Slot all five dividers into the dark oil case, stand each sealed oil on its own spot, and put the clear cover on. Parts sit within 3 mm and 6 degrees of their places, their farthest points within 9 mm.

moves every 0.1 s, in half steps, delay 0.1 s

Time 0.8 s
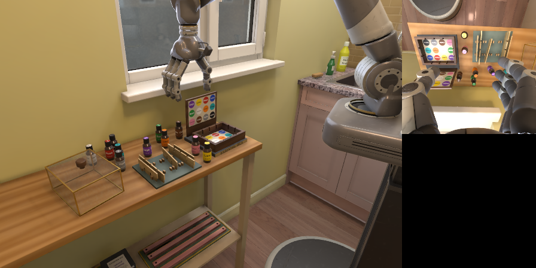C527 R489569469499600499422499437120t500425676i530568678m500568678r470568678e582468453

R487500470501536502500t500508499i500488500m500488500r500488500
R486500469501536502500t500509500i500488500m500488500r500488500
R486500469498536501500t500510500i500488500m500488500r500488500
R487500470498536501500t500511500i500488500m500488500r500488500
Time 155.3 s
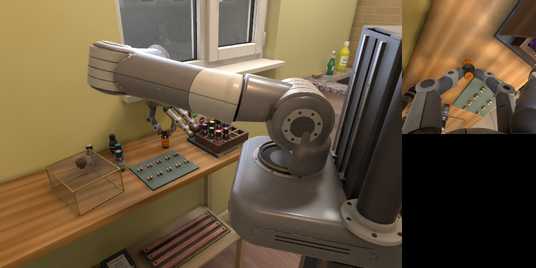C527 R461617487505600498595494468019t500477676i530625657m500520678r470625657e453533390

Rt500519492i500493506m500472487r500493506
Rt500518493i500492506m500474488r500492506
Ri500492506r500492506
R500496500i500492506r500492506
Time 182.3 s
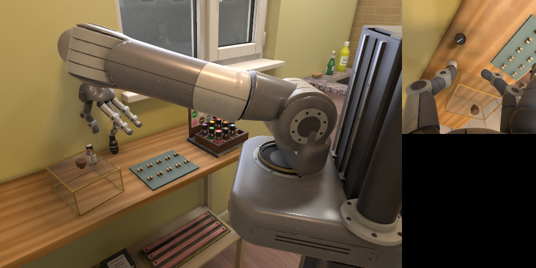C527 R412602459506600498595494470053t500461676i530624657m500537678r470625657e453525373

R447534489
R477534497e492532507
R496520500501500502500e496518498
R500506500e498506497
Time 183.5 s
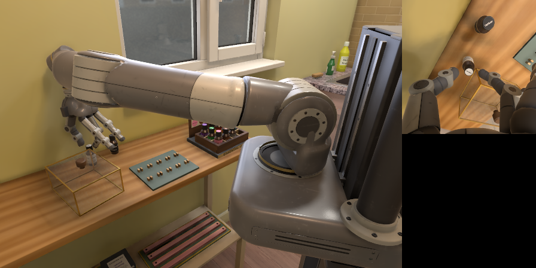C527 R397614455505600498595495468037t500468676i530624657m500528678r470625657e451535376

R502516499t500512500m500488500
Rt500503499i500499501m500495499
Rt500509497i500495504m500487495r500497503
Rt500514494i500493506m500478490r500494506
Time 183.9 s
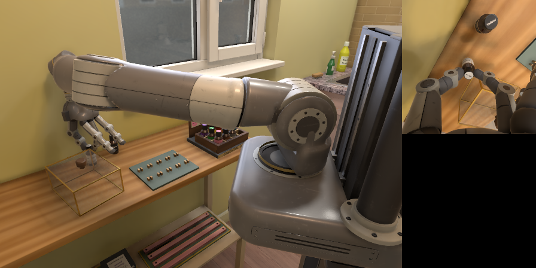C527 R397617455505600499595495468018t500478676i530624657m500519678r470625657e450537376

Rt500519492i500492506m500473487r500492507
Rt500518493i500492506m500474488r500491507
R500494500i500492506m500474488r500491507
R501478502i500492505r500493505
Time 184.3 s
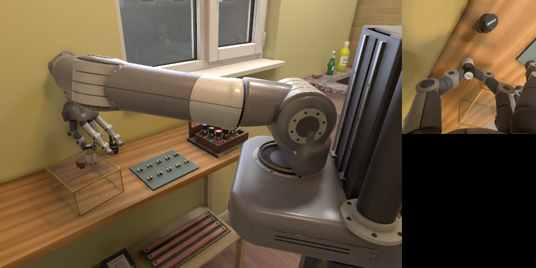C527 R397617455505600499595495468015t500479675i530616664m500517677r470616664e450537376

R504456502i500492505r500494504
R515432505i500492505
R530414508500498500500i500492505r500496502
R553416515i500492504r500496502
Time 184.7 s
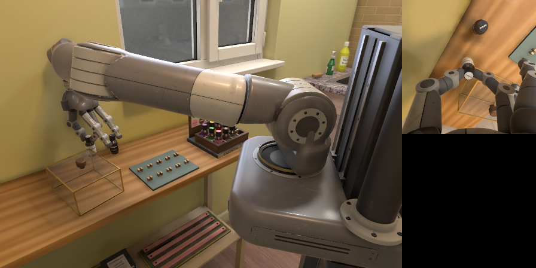C527 R398608456505600499595495468015t500479675i530606670m500517677r470608670e451532376

R573430522500498500500i500492504r500495503
R588448527499496498500i500493503r500494503e514452489
R596464529499496498500
R600478531499496498500
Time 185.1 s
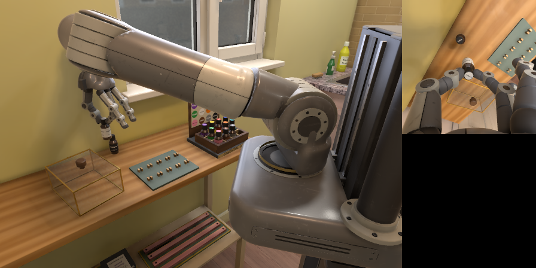C527 R416591461504600499596495471015t500479675i530596676m500517677r470601674e455519373

R603484532r500496501
R603492532499498498500
R603498532499496498500r500496502
R603500532
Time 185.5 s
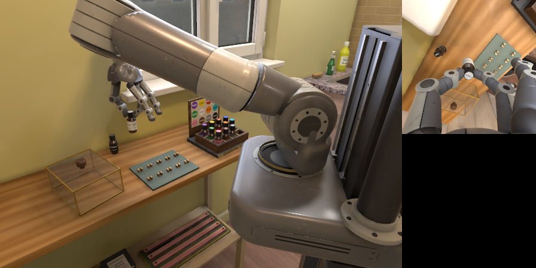C527 R436589467504600498596496473015t500479675i530595676m500517677r470597675e458510373

R603498532502498499500e511480519
R602498530502496499500e511482522
R602498530
R603498532499498498500
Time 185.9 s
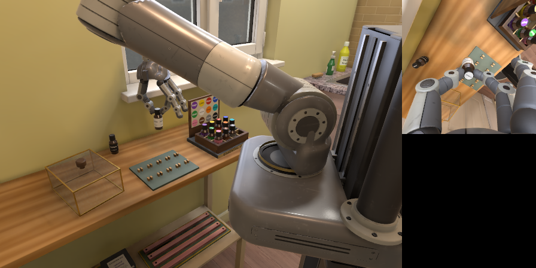C527 R461589474504600499597496476015t500479675i530595676m500517677r470595677e462504377

R603498532499498498500
R603500532500496500500
R602500530
R602498530501498497500
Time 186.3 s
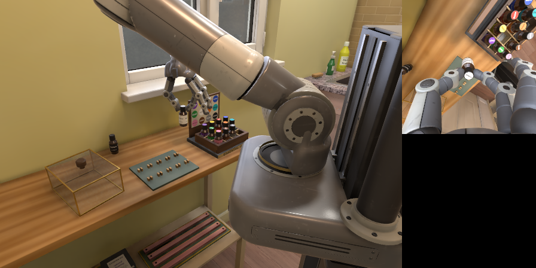C527 R482589480504600498597496478015t500479675i530595676m500517677r470595677e466498386

R600498531501498497500
R600502531500496500500
R597510531e524496556
R576534522
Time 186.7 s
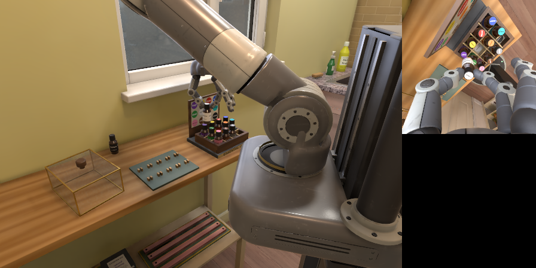C527 R507589488504600498598496480015t500479675i530595676m500517677r470595677e473494398

R545552513
R517550506
R504536500
R499520498
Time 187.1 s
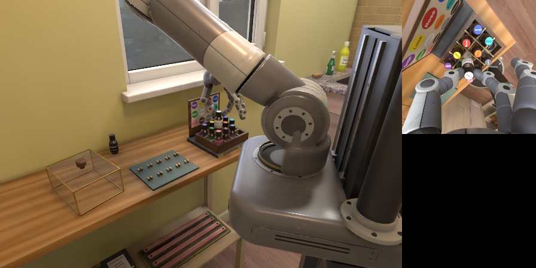C527 R516599491504600498598496480015t500479675i530594676m500517677r470595677e474498407

R499506498502500499500
R500498500
hold
R500500500
